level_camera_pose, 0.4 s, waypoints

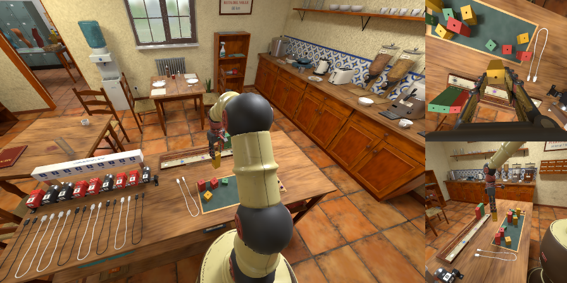R 21 694 630, 1 100 -2, -81 -1 -58, 39. Base. Camera 947, 0 68 73, 100 0 0
R505673408501600498419499442039 B500500500

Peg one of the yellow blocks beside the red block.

R501680439500600500468500405030 B501501500
